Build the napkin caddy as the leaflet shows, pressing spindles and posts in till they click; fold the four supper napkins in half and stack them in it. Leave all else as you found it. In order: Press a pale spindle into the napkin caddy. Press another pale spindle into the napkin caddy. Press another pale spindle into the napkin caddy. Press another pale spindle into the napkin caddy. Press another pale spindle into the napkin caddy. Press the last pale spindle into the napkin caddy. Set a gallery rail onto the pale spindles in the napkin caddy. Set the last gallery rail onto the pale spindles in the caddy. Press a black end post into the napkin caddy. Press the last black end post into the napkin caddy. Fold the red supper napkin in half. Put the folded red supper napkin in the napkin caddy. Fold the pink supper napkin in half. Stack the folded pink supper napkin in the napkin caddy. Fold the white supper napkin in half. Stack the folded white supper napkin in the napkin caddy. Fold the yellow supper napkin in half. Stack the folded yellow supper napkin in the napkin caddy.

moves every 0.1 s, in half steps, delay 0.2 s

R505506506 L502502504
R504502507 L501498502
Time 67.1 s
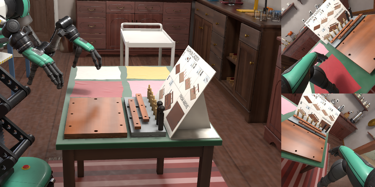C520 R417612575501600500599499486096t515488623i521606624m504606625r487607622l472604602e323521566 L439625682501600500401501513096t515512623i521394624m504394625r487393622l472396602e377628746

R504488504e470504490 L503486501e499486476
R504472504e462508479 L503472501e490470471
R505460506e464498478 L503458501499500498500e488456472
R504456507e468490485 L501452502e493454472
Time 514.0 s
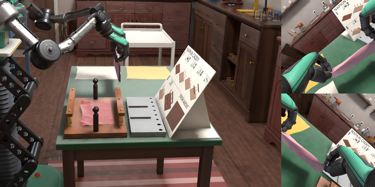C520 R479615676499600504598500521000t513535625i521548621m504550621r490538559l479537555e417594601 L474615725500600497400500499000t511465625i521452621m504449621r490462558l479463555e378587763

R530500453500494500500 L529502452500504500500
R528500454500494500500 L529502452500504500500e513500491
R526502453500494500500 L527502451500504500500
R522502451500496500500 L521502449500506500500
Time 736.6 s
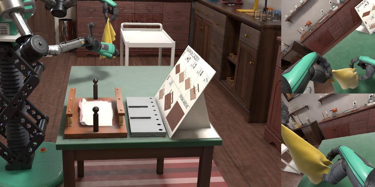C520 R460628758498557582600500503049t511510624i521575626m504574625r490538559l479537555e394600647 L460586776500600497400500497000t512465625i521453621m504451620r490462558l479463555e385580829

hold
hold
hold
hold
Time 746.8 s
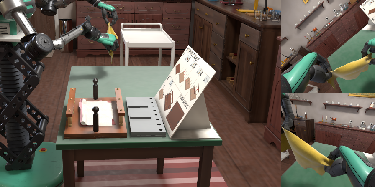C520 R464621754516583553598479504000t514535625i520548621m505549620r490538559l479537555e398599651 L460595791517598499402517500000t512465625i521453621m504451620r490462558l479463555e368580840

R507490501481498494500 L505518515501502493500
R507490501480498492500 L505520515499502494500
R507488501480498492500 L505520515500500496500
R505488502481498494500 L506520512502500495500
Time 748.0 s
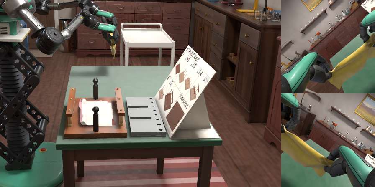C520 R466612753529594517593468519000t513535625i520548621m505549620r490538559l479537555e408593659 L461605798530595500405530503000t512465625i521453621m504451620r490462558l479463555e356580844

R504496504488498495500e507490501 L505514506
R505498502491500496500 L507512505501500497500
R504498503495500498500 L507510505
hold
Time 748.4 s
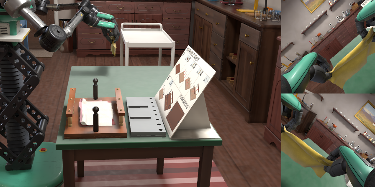C520 R467609753533594508591466523000t513535625i520548621m505549620r490538559l479537555e411590662 L462608799533594501406533504000t512465625i521453621m504451620r490462558l479463555e354580843

hold
R505504502
L505504502
hold
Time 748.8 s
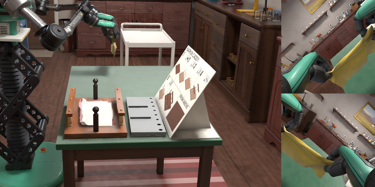C520 R467609753533594507591466523000t513535625i520548621m505549620r490538559l479537555e412590663 L462609799534594501406534504000t512465625i521453621m504451620r490462558l479463555e354580843

hold
hold
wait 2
L504504504
hold
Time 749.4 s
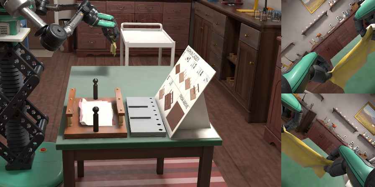C520 R467609753533594507591466523000t513535625i520548621m505549620r490538559l479537555e412590663 L462609799534594501406534504000t512465625i521453621m504451620r490462558l479463555e354580843

hold
hold
hold
hold
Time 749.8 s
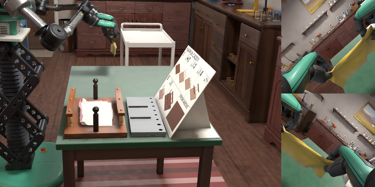C520 R467609753533594507591466523000t513535625i520548621m505549620r490538559l479537555e412590663 L461609799534594501406534504000t512465625i521453621m504451620r490462558l479463555e354580844

hold
hold
hold
hold
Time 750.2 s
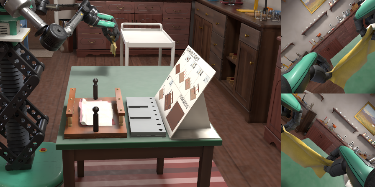C520 R467609753533594507591466523000t513535625i520548621m505549620r490538559l479537555e412590663 L461609799534594501406534504000t512465625i521453621m504451620r490462558l479463555e354580844

B500499500
B500493500
B500483500
B500473500
B500465500
B500457500
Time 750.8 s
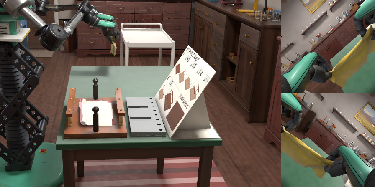C520 R467609751533594506591466524000t513535625i520548621m505549620r490538559l479537555e412590659 L462609797534594500406534504000t512465625i521453621m504451620r490462558l479463555e354580840

L506504499500498500500 B500451501
B500447501
B500444500
B500442500
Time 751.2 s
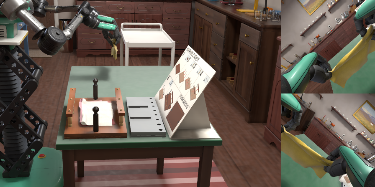C520 R470609732533594507591466524000t513535625i520548621m505549620r490538559l479537555e414590642 L464609778534594501406534503000t512465625i521453621m504451620r490462558l479463555e356580822

B500442501
B500444501
B500449500
R503504505 L505504506 B500455500
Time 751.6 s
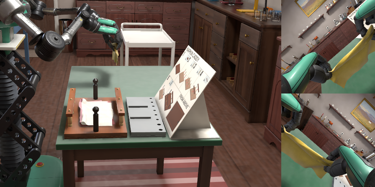C520 R473609708533594507591466524000t513535625i520548621m505549620r490538559l479537555e418590617 L467609754534594501406534503000t512465625i521453621m504451620r490462558l479463555e359580798

B500462500
B500470500
B500479500
B500489500
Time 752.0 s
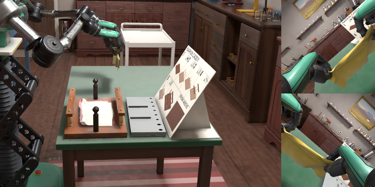C520 R475609686533594507591466524000t513535625i520548621m505549620r490538559l479537555e421590595 L470609732534594501406534503000t512465625i521453621m504451620r490462558l479463555e362580775

hold
hold
hold
hold
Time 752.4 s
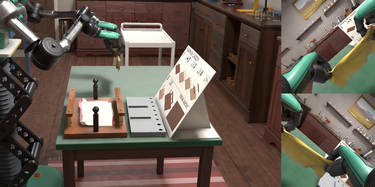C520 R476609682533594507591466524000t513535625i520548621m505549620r490538559l479537555e421590592 L470609728534594501406534503000t512465625i521453621m504451620r490462558l479463555e362580772

hold
hold
hold
hold
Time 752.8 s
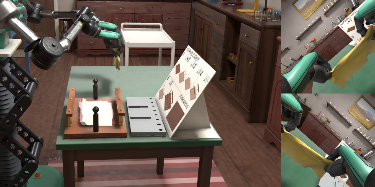C520 R476609682533594507591466524000t513535625i520548621m505549620r490538559l479537555e421590592 L470609728534594501406534503000t512465625i521453621m504451620r490462558l479463555e362580772

hold
L506502499
R504504498
R506504495 L507504496501500502500
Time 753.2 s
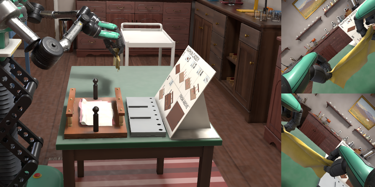C520 R476609683533594507591466524000t513535625i520548621m505549620r490538559l479537555e421590592 L470609729534594501406534503000t512465625i521453621m504451620r490462558l479463555e362580773

R512504492 L512506492499502503500
R517506485499498503500 L517506485500502504500
R523510475498496505500 L521506476501504506500
R527510469498496505500 L525508469500504509500
